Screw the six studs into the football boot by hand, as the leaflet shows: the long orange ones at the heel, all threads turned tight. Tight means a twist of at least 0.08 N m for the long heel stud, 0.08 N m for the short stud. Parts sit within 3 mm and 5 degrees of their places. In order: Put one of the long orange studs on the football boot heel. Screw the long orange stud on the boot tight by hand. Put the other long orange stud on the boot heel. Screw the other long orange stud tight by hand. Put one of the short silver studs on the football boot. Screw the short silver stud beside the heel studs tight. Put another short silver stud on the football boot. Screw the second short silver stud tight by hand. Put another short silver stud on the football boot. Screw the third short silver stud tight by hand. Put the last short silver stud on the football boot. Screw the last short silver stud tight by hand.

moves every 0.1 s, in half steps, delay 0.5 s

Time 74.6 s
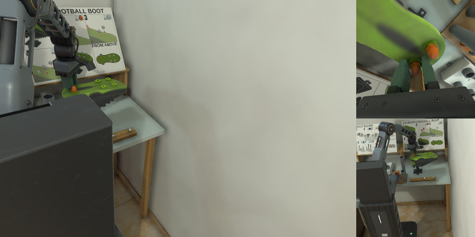C534 R412623464501600499513499401025e418528392

R500500500500386500500
R500500500500384500500
R500500500500384500500
R500500500500384500500
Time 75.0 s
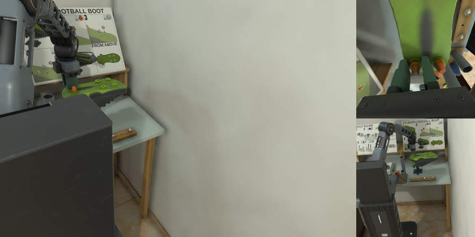C534 R412623464501600499582499443025e418527392

R500500500500384500500
R500500500500384500500
R500500500498384499500
R500500500498386499500
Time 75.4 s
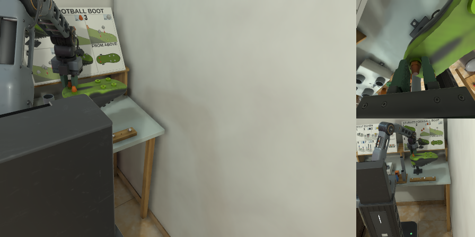C534 R412623464501600499599500512025e418527392

R500500500500386500500
R500500500500384500500
R500500500500384500500
R500500500500388500500
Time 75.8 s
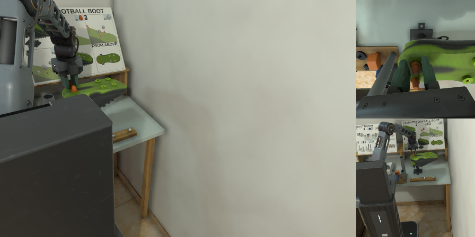C534 R412623464500600499549501587025e418528392

R500500500500406500500
R500498500500428500485
R500500500500460500500
R500500500500484500500
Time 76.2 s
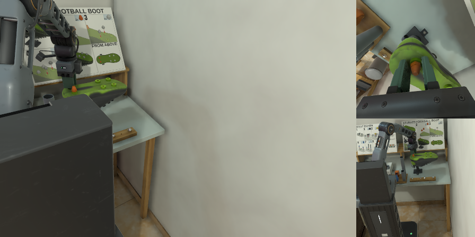C534 R412623464501600499478501598025e418528393

hold
hold
hold
hold
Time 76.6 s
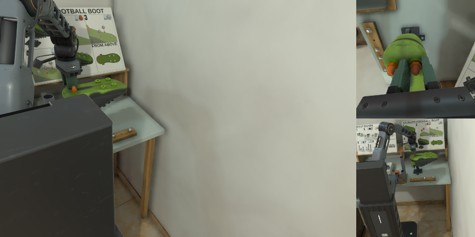C534 R412623464501600499426501567025e418528393

hold
R500500500500546500500
R500500500502592501500
R500500500502614501500
R500500500500616500500
R500500500500616500500
